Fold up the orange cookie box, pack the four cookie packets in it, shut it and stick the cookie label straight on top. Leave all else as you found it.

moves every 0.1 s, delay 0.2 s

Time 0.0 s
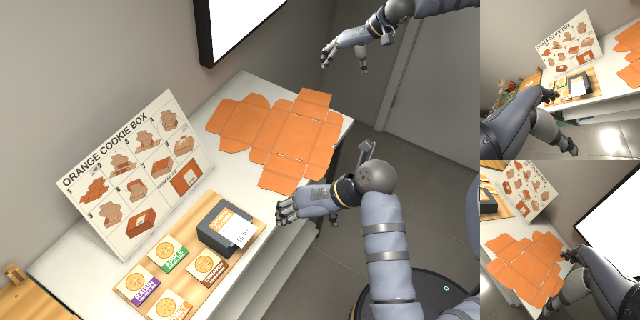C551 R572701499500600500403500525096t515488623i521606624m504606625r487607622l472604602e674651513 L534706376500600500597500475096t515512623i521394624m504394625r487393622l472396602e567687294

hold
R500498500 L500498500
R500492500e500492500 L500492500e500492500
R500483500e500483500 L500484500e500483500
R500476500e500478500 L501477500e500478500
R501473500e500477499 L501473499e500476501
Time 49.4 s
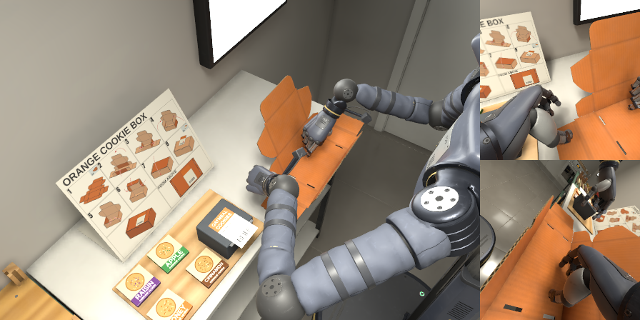C551 R557774484490599510432500427033t513513624i515578625m506544574r490540566l479539560e652739487 L517755436528588538582499443036t515488624i515418626m506456574r490460566l479461560e516696325

Rt504502500i501502501
Rt504503501
Rt505503501 L501513507
Ri501503502 L503533515500499500500
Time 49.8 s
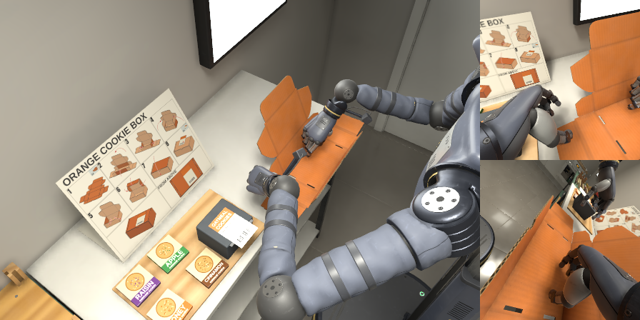C551 R557774484489599510432500427033t513513624i514578625m506544574r490540566l479539560e652739487 L517755436528588539582499443036t515488624i515418626m506456574r490460566l479461560e516696325

Rt506503501i502503502 L506544522
L509543525500499500500e508530527
L516528522e507523523
Rt506503500 L524509516499499500500e506516516
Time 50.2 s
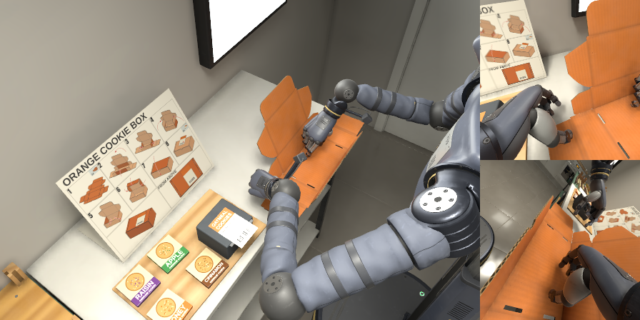C551 R557774484489599510432499427033t513513624i515578626m506544574r490540566l479539560e652739487 L519766441528588539582499443036t515488624i515418626m506456574r490460566l479461560e518704331

Rt506503500i501504500 L528495507e505510506
L530490499e504507498
L531491498e505508499
Rt507503500i501504500 L531493504500500500500i500501500e505510506
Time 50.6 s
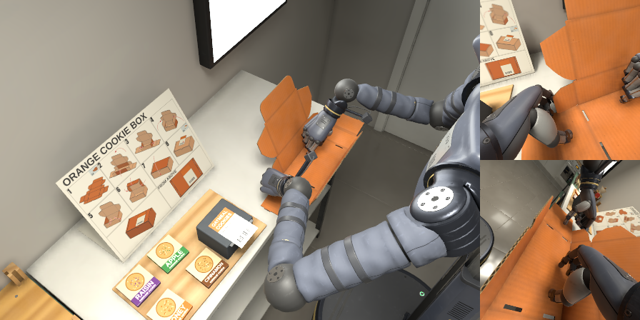C551 R557774484488599509432499427032t514514625i515578626m506544574r490540566l479539560e653739487 L529772447527588538583499444036t515488624i515417625m506456574r490460566l479461560e520711338

L529496514e506512517
Rt507504500i501505500 L526501522i501504500e507514525
L518506529e507513530
L509510532i501503500e506511531
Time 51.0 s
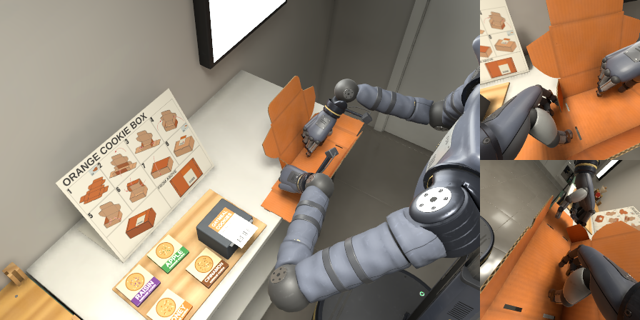C551 R557774484489599510432500427032t514514624i515579625m506544574r490540566l479539560e652739487 L543768450527588539583499444037t515489624i514416625m506456574r490460566l479461560e523717343

L500511529e505508527
Rt508503501 L495511523e504505520
L494509515i500499500e503502512
Ri500504501
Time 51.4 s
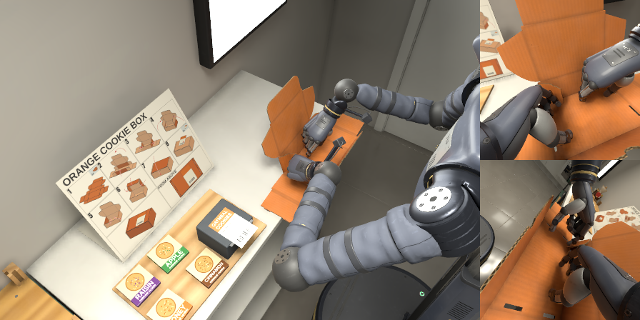C551 R557774484489599510432500427032t514514624i515580625m506544574r490540566l479539560e652739488 L547772460527588538583499444035t515489624i515420625m506456574r490460566l479461560e525721353

Rt508503500 L499497493i500498500
L501488477
Ri500504501 L493486467i500498500
L483490466i500498500e490485463
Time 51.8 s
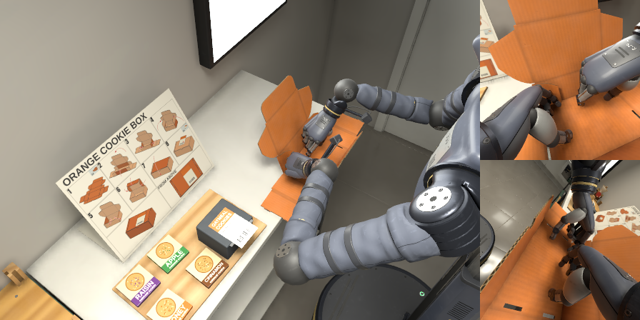C551 R557774484489599510432500427032t514514625i515579625m506544574r490540566l479539560e652739488 L547773463527588538583499444035t515488624i515420625m506456574r490460566l479461560e526721355

L476497465i500499500e491482461
Rt508503500 L474502463e494481458
L483506460e500485457
L497509459e507490459
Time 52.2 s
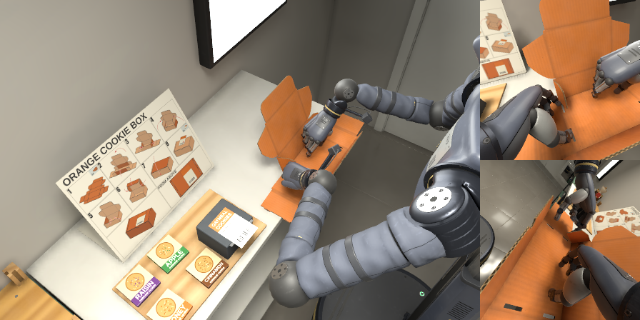C551 R557774484489599510432500426032t515514624i515579626m506544574r490540566l479539560e652739488 L540768446527588539583499444036t515488624i515418625m506456574r490460566l479461560e522713335

L514511469e511500471
L528509487e511511490
Ri500505500 L523505506e506514508
Rt505503500 L505499522e498509520
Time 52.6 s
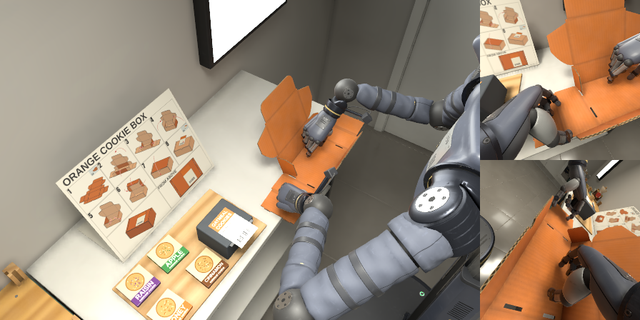C551 R557774484489599510432500427032t517514624i515579626m506544574r490540566l479539560e652739488 L541772431527588539583499444036t515488624i515418625m506456574r490460566l479461560e526713323

L488496529e493502525
L481495529e491498524
Rt504502501 L484496530e492499526
Rt504502501 L491498533
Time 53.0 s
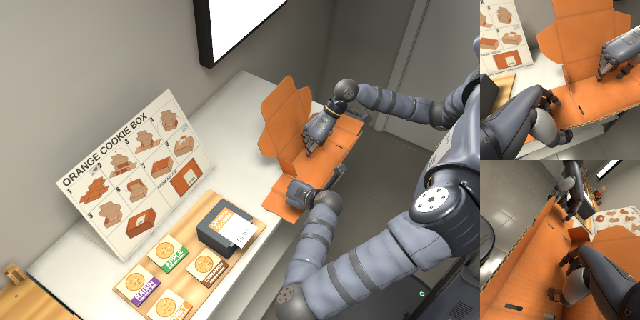C551 R557774484489599510432500427031t517515624i515579625m506544574r490540566l479539560e652739488 L543771439527588539583499444037t515489624i515418625m506456574r490460566l479461560e524715332

Rt504502501 L500501534
L509504533t501497500
Rt503501500i501505500 L518506527t501497501
L524508520t502497501e510513523
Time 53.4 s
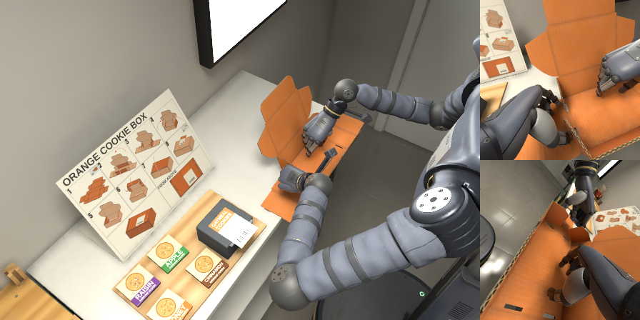C551 R557774484490599510432501427031t517515625i515579625m506544574r490540566l479539560e652739488 L541770450527588538583499444038t514490624i515418625m506456574r490460566l479461560e523716342

L525509513e510512517
Rt502501501i501505501 L522509506t502500500e510512510
L515508502t502501500
Lt501502500
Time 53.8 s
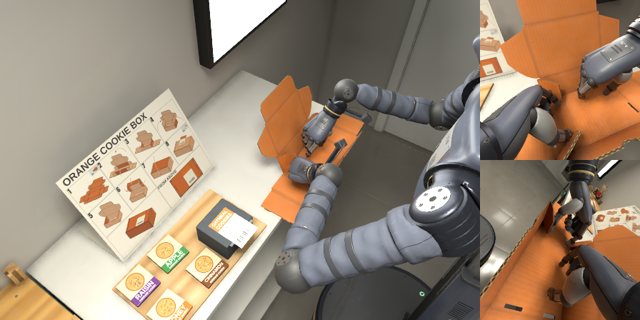C551 R557774484490599510432501427032t517515624i515579625m506544574r490540566l479539560e652739488 L551773459527588539583499444033t515486625i515418625m506456574r490460566l479461560e528723353

Rt501500501 L494499508
Rt501500500 L484493519t500505500
L481478519e489486513
Rt501500500 L487462507e484480505
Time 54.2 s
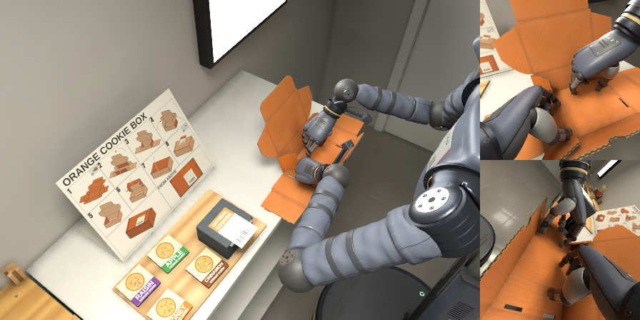C551 R557774484490599511432501427031t516515625i515579625m506544574r490540566l479539560e652739488 L553774460527588539583499444033t516486625i515419625m506456574r490460566l479461560e528724354

L489456491t499500500e483479491
Rt500500501 L487460477e483479478
Rt500499500 L484469468499501500500e484477467
L482477463499504501500e486475459
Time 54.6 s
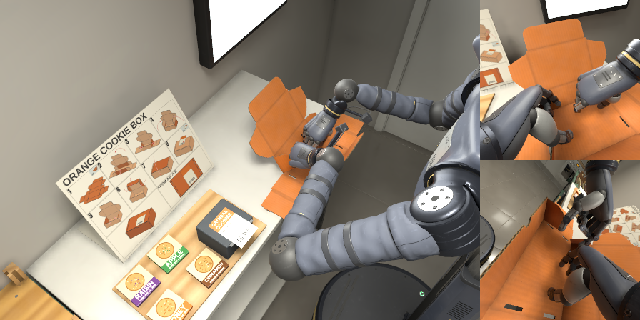C551 R557774484490599510432500427031t516515624i515579625m506544574r490540566l479539560e652739487 L548760463527588539583499444037t516489625i515418625m506456574r490460566l479461560e523717356

Rt500499500i502505501 L483488465497509503500
L488498471495513504500
Rt499500501 L491505478495516505500
L493509482495517506500
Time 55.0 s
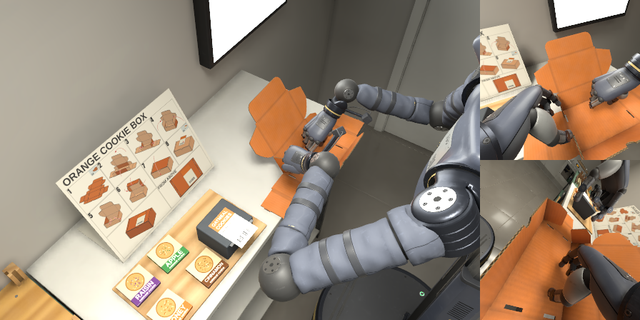C551 R557774484489599510432500427032t516514624i515579625m506544574r490540566l479539560e652739487 L541749445527590534578500437036t515488625i515418625m506456574r490460566l479461560e516704337

L495511485495517506500
Ri502506500 L496511486495516506500t500501500
L496511487496516506500
Rt498499500 L496511488498517506500i500499500
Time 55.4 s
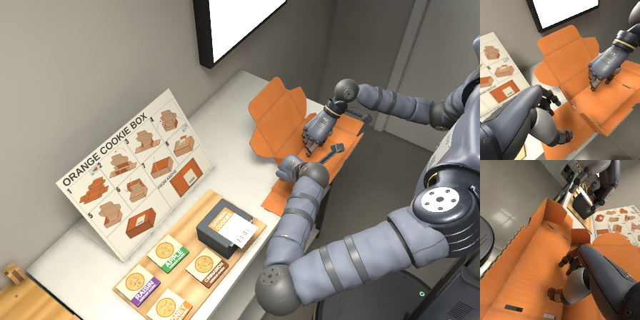C551 R557774484489599510431500427031t516515625i515579626m506544574r490540566l479539560e652739487 L539752437526594522562501422036t515488625i515418625m506456574r490460566l479461560e515699331

L497511488499517506500e498486491
L498510489500517507500t500501500
Rt498499500 L499510490501517506500t500502500i500498500
L500510491502517506500t500501500i500499500
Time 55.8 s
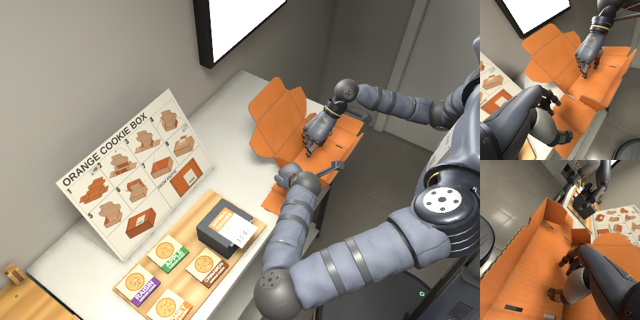C551 R557774484490599510431500427032t516515625i515580625m506544574r490540566l479539560e652739487 L538756431521597513541504409037t515489625i515417625m506456574r490460566l479461560e514694327

Ri501505501 L499510491503517506500t500502500i500498500
L499510491503517506500
Rt497499500 L499510492503517505500t500502500i500498500
L500510492503517505500
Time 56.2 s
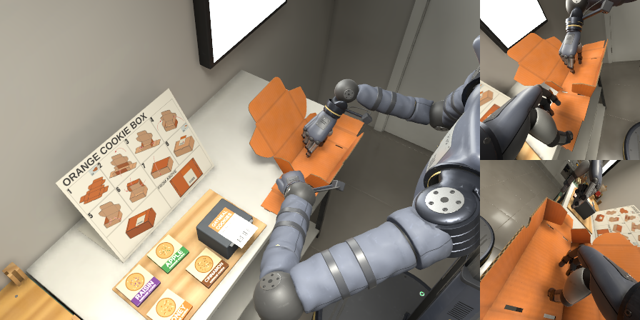C551 R557774484489599510431500427032t516515624i515580625m506544574r490540566l479539560e652739487 L538760426514598512516509402039t515490625i515416625m506456574r490460566l479461560e514690324

L499508494502513504500
hold
L498502501
L499502501499500500500
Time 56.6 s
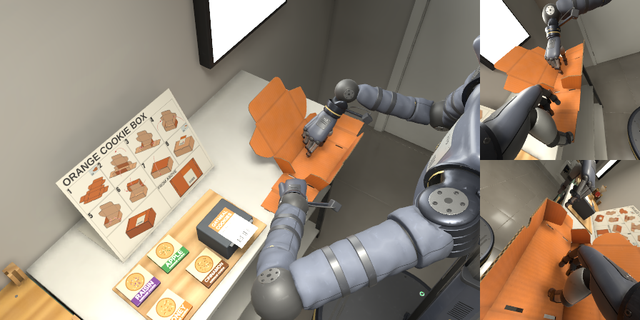C551 R557774484489599510431499427032t515514624i515579626m506544574r490540566l479539560e653739487 L538764422509599513491514401042t515492625i515414625m506456574r490460566l479461560e513684324

hold
hold
L498501502e501503498
Le505511492
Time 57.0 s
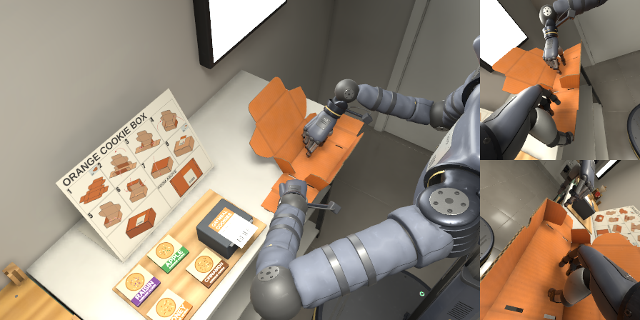C551 R557774484489599509431499427032t515514624i515579626m506544574r490540566l479539560e653739487 L538764422509599513491514401042t515492625i515414625m506456574r490460566l479461560e513684324

Ri502506500 Le509519489
Rt497499501 Le511522488
Le512523489
Le513522489
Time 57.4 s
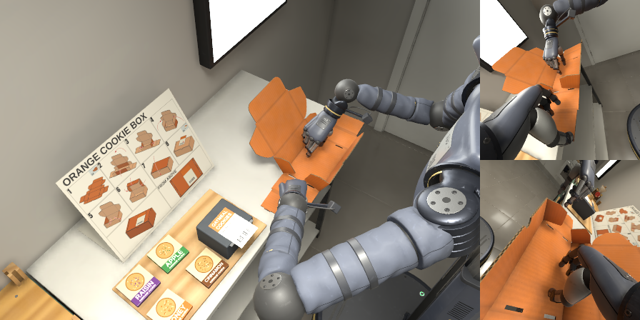C551 R557774484489599509431499427032t515514624i515579626m506544574r490540566l479539560e653739487 L538764422509599513491514401042t515492625i515414625m506456574r490460566l479461560e515688321

Le514523490
Le515524492
Ri502504501 Le516524493
Rt498498500 L498501502e516523494
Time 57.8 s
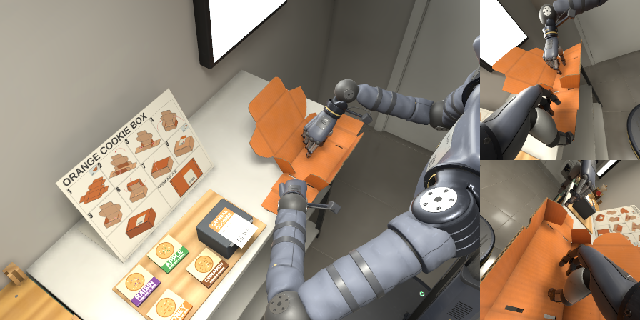C551 R557774483490599510431500427032t515515625i515580625m506544574r490540566l479539560e652739487 L538764422509599513491514401042t515492625i515414625m506456574r490460566l479461560e520698317

Le517524495
Le519526496
L498501502e521526498
Ri501504500 Le522526499
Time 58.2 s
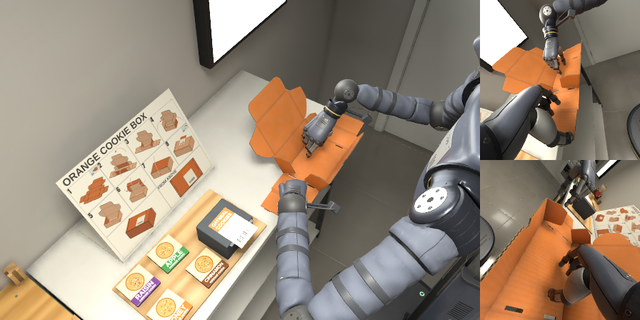C551 R557774483490599510431500427033t515514625i515580625m506544574r490540566l479539560e652739487 L538764422509599513491514401042t515492625i515414625m506456574r490460566l479461560e527708314

Le524527501
Rt498499500 Le526528503
Le528529506
Ri501503501 Le530529509
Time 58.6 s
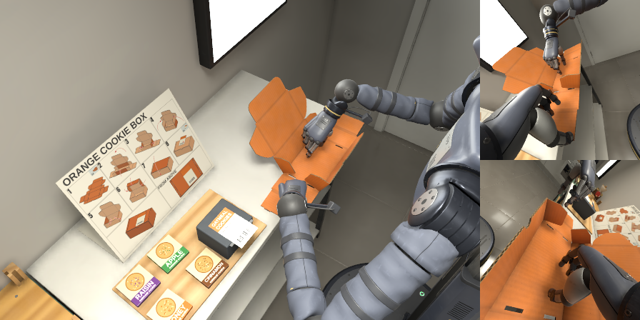C551 R557774483490599510431500427033t515514624i515580625m506544574r490540566l479539560e652739487 L538764422509599513490514401042t515492625i515414625m506456574r490460566l479461560e536719314

Le531528511
L498501501e521518508
hold
hold
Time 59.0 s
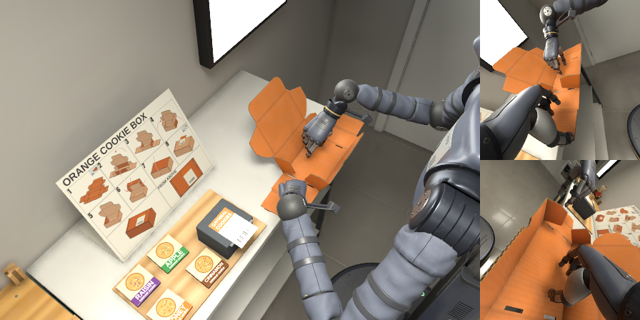C551 R557774483489599510432500427033t515514624i515580625m506544574r490540566l479539560e652739487 L538764422509599513490514401042t515492625i515414625m506456574r490460566l479461560e549732317

L498502502501500500500
Rt498500500 L494503499507500500500
L490504496514501501500
L488505494518501501500
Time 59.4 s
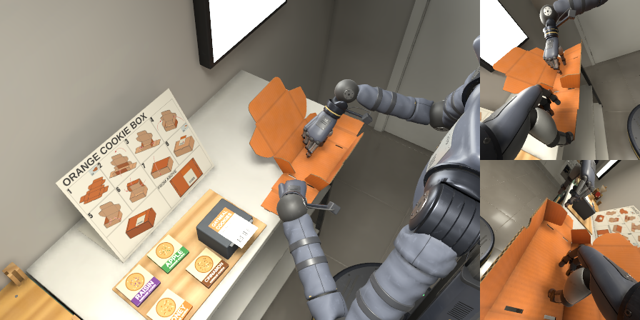C551 R557774483489599509432500427033t515514624i515579625m506544574r490540566l479539560e653739487 L538764422509599514490515402042t515492625i515414625m506456574r490460566l479461560e551733318

L488508494518501501500
Rt499500501 L489516495517500501500
Ri501503501 L490524498516500501500
L494529507511500500500
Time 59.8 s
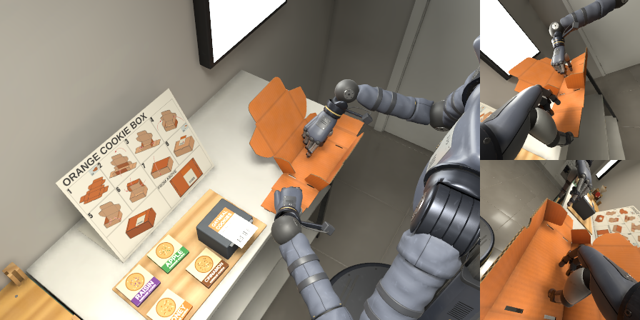C551 R557774483489599509432499427033t515514624i515579625m506544574r490540566l479539560e653739487 L534765420508593536489537408042t515492625i515414625m506456574r490460566l479461560e556731309

Rt499500500 L497527517506500500500
L500514522
Rt499501500 L500499522i500501500
L498487515i499500500
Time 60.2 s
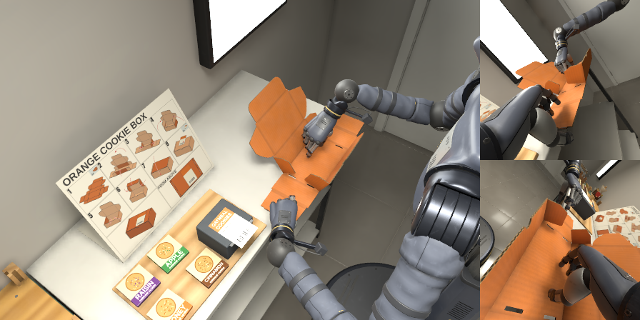C551 R557774483489599510432500427033t515514625i515579626m506544574r490540566l479539560e653739487 L532776423508585552489553416042t515492625i515414625m506456574r490460566l479461560e564736312

Ri501503500 L498481508498500500500t501500500i500501500
L498474507496502500500t501488500i501512500m500500499r500500499l500500499
L499468510495503500500t502474498i503526497m500500497r500500497l501500497
Ri502503500 L500467513494505501500t503461492i504536491
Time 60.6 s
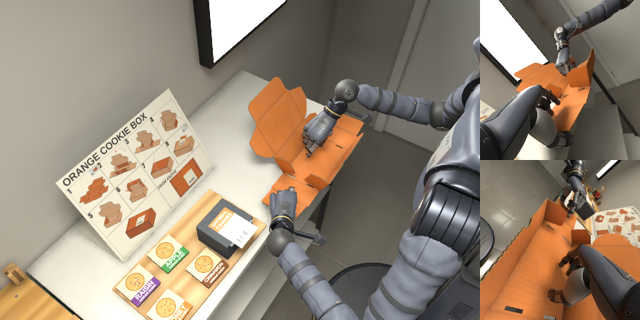C551 R557774483489599509432499427033t515514624i515579626m506544574r490540566l479539560e653739487 L532772428508585551488552415044t515495624i515415625m506456574r490460566l479461560e561737316

Rt500501500 L504469515493507501500t503465490i504531489m500500497r500500497l501499497
L509472518492508501500t498514502i497482503m500500502r500500502l500500502
L513474521491509502500t497524505i497475507m500500503r500500502l500500502
L516476523490509503500t498529504i495472505l500501502
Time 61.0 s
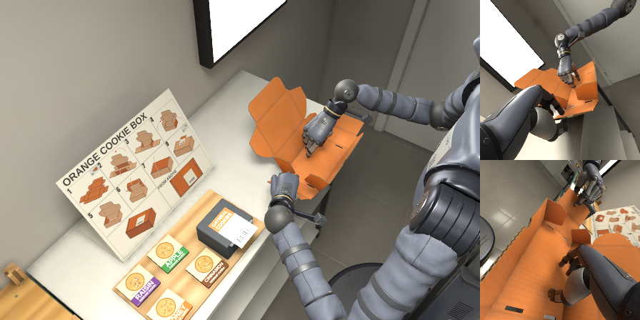C551 R557774483490599510432500427033t515514624i515580625m506544574r490540566l479539560e652739487 L533758432510590543481544412000t517463620i519448619m506456571r490460563l479461557e551733319

Ri501502501 L517480524492510502500t499515500i498494500r500500502l500500501
L516484527497511500500r500500501
L514487529502511498500t501494500i500504500
Ri501502501 L513490530505511497500t501485500i500504500
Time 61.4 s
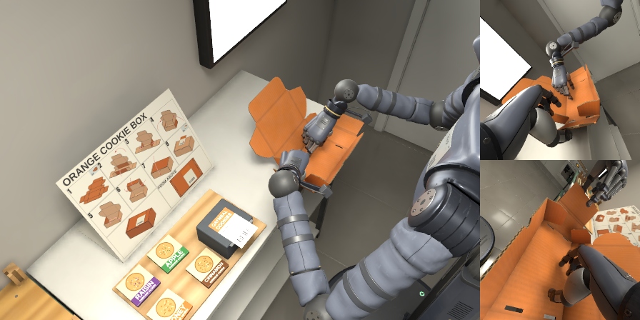C551 R557774483489599510432500427033t515514624i515580625m506544574r490540566l479539560e652739487 L540748441511595530468532411037t514491625i515421625m506456574r490460565l479461559e541732332

L512493529508511496500t502472497i502515498m500500497r500500498l500500498
Ri501501501 L511497526511509493500t503463491i504527493r500500497
Rt499502500 L509502522514507491500t503465488i504529490m500500497l501500497
L507509518515504491500t502483494i502513495m500500497r500500497
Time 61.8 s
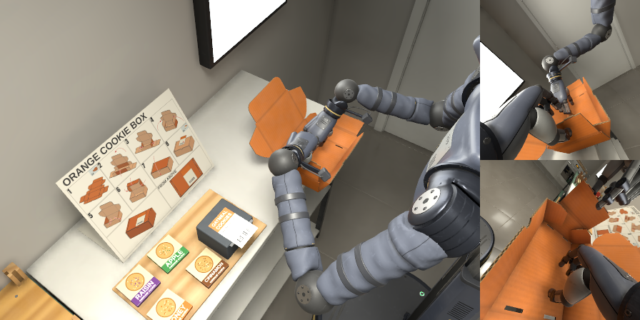C551 R557774483489599509432499427033t515514624i515580626m506544574r490540566l479539560e653739487 L547743452520592533455539420023t515481624i515428625m506456574r490460566l479461559e538732345

Rt499502501i501502500 L506515515515502491500t498519506i497482506m500500502r500500502l500500502
L505521513514501490500m500501503r500500502l500500502
L504522511512500491500t498522506i497483505r499500503
Rt500502500i501501500 L502506507502499498500t499516502m500500502l500500501
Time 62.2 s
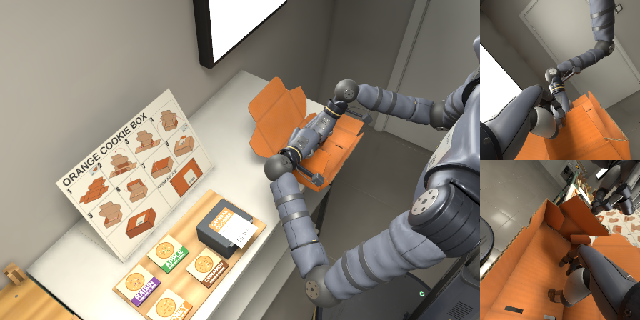C551 R557774483489599509432499427033t515514624i515579626m506544574r490540566l479539560e653739487 L552745460534580550456560434000t517458619i518445621m506456570r490460563l479461557e546738350

L499487503490499506500t499514501r500500501l500500501
L495479498485499510500t500513501i500497500
L493481495484498510500t500509501
L492484492484498510500t500507500i500496500
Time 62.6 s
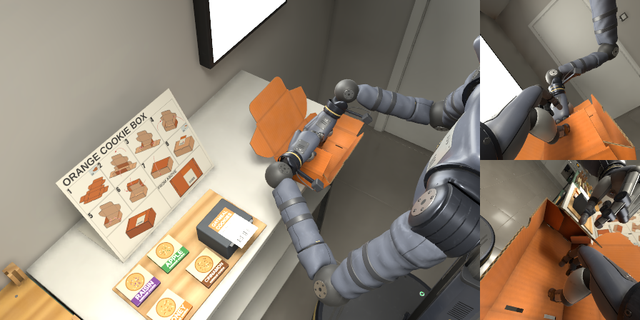C551 R558774483490599510432500427032t515514624i515580625m506544574r490540566l479539560e652739487 L554746463536577553458564436021t515479624i515428626m506457574r490460566l479461559e548739351

Ri501500501 L491485491484497510500t500505500i499495500
L490485490484497509500
L491486491485497508500t500498500
L493492495490498505500t500494500
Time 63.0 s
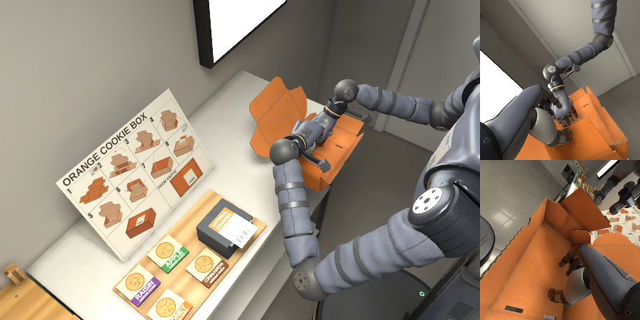C551 R557774483489599510432500427033t515514624i515580625m506544574r490540566l479539560e652739487 L550738457520593531452537421035t515490625i515423626m506457574r490460566l479461559e534729352

Lt500493500i500501500
hold
hold
L498501502500500500500
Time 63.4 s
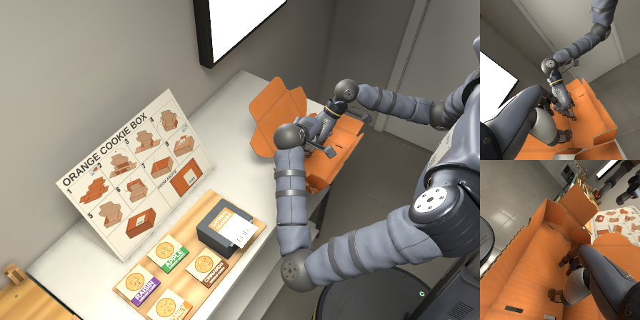C551 R557774483489599510432500427033t515514624i515580625m506544574r490540566l479539560e652739487 L548735455513597521452525416032t515486625i515422626m506457574r490460566l479461559e530726354

hold
R501511502t500503500 L499502504499500501500
R501502502 L500504506496499502500
R505489501 L501504508495498502500t500500499i500499500
R511473500501499500500t500501500i501499500e507496505 L503504507495497502500
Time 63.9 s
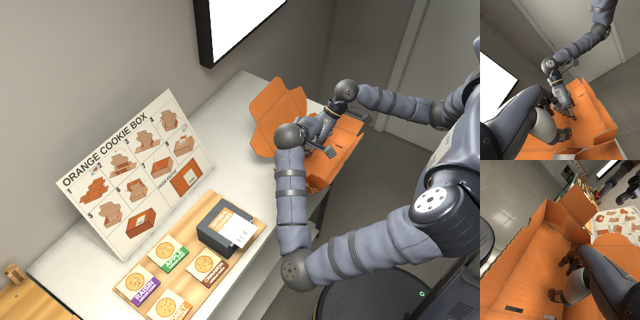C551 R558774483490599509432500427032t515515624i515580626m506544574r490540566l479539560e653739488 L548735455512597520452523415029t515484625i515423626m506457574r490460566l479461559e530725355

R519461500501499501500t500498500e512494508 L505503505495497503500t500501500
R525456500i499499499 L505503505494498503500
R526461506498504500500i499500500 L504504506494498503500
R524473513495510498500 L503506507495497503500
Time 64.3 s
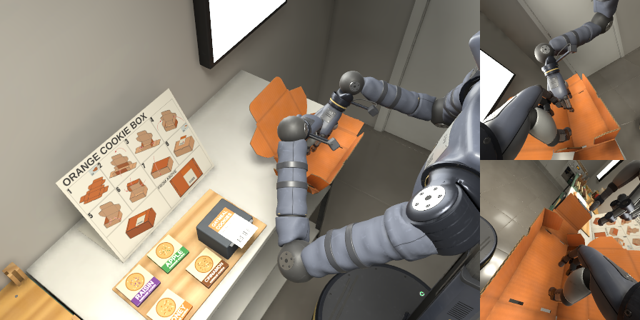C551 R562764484490599510432500426030t515516624i516579626m506544574r490540566l479539560e655738490 L548737458508599513454515412030t515484624i515422626m506457574r490460566l479461559e529724359

R521485518492515497500t500499500i500501500 L503508508495497503500t500501500
R517492519491516496500 L505509509495498502500
R514496519491516496500t500499500 L506511509495498502500
R512498519491517496500e511501494 L506514509497499502500
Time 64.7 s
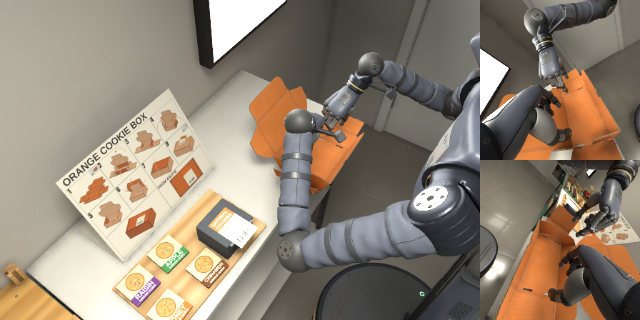C551 R573751489493600503421496438032t515514624i515580626m506544574r490540566l479539560e666734493 L550740461503600504457505410031t515485625i515422626m506457574r490460566l479461559e529723366

R512500519491517496500t500499500i500501500 L505516509498499501500
R513500518491516496500 L506516508
R513499518492516496500 L506516507
R513499518492516496500 L505517506
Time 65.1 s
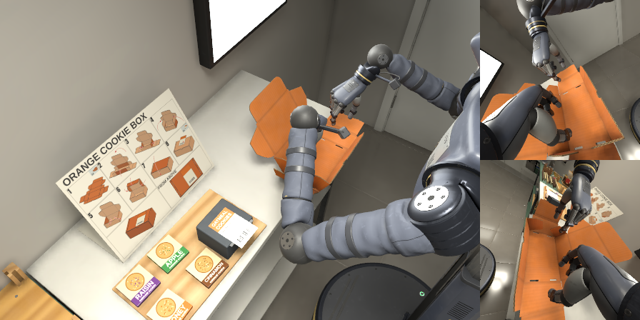C551 R578750496497600492410494457033t515514624i515580625m506544574r490540566l479539560e669734491 L552745464501600500459500409031t515486625i515422626m506457574r490460566l479461559e531724369

R511500518492516496500t501499500i500501500 L504516505
R510501518491517497500 L503515504
R509501518492517497500t500499500 L502514503
R508501518492517497500 L502514502
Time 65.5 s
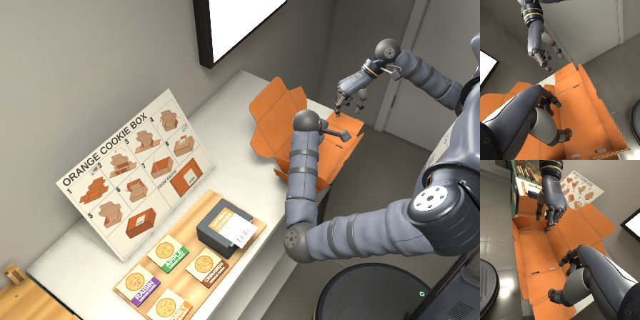C551 R584749504499598478401496484034t515513624i515581625m506544574r490540566l479539560e674733489 L555753467501600499459500409031t515486625i515422626m506457574r490460566l479461559e534726371

R504502518493517498500 L502514501
R501503518493517499500e497506493 L501514501
R498504517494517500500 L500514501
R495505517494518500500 L501514501
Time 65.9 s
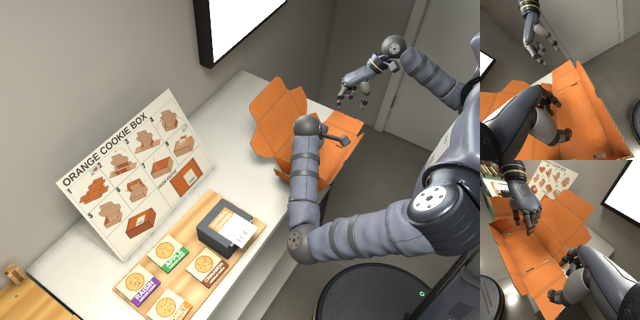C551 R587750511496595468400498507035t515512624i515581625m506544574r490540566l479539560e675734488 L555758468501600500459500409031t515486625i515422626m506457574r490460566l479461559e536728370

R492506516495518500500 L501514501
R490506516496518501500 L501514501
R488507516496519502500 L501513501
R488507516496519502500 L501514500
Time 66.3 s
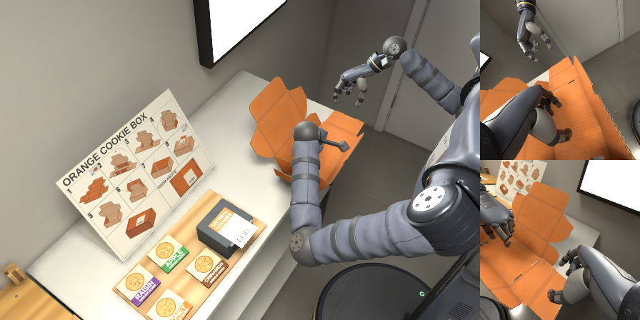C551 R585752518487591462405500533035t515512624i515581625m506544574r490540566l479539560e673737485 L556764468501600499459500409031t515486625i515422626m506457574r490460566l479461559e537730370

R491506512497514501500 L501511500
hold
R499500501500502500500
hold
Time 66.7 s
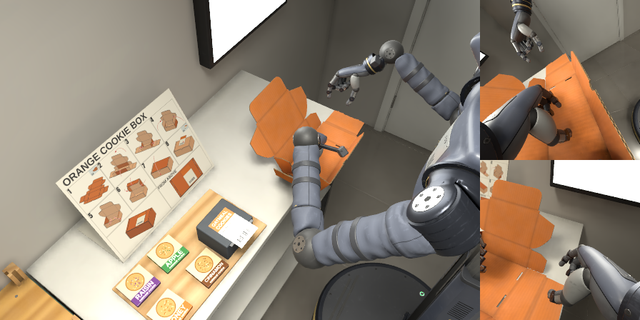C551 R579755525475588461417501556035t515512624i515581625m506544574r490540566l479539560e669740482 L556770469501600500459500409031t515486625i515422626m506457574r490460566l479461559e539731369

R500500499
hold
hold
L499499499
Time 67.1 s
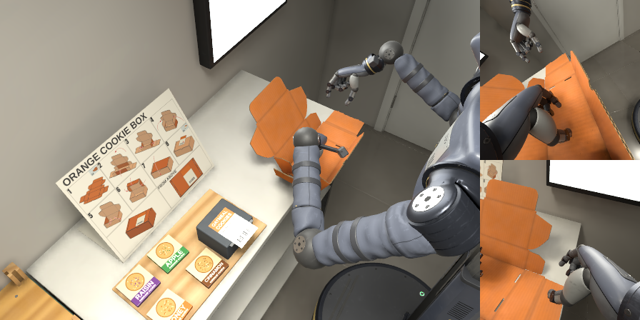C551 R579754525474589461418501557035t515512624i515581625m506544574r490540566l479539560e669740482 L556770469501600500459500409031t515486625i515422626m506457574r490460566l479461559e539731369

R500500499 L500498498
hold
hold
hold
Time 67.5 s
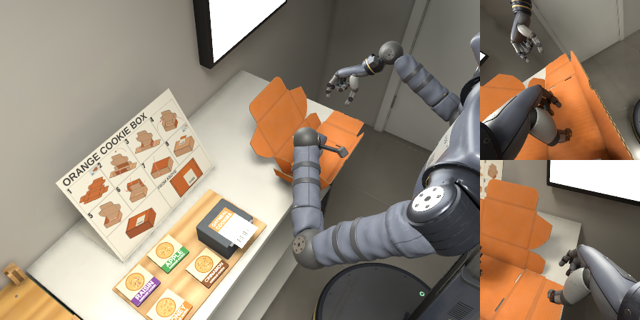C551 R579755524474589461418501557035t515512624i515581625m506544574r490540566l479539560e669740481 L556769468501600500459500409031t515486625i515422626m506457574r490460566l479461559e539731369

R490517497 L500510500
R480535495 L500519499
R475542494 L500520499
R476539492 L500515500
R484528481e490509482 L500513499t500499500i500498500
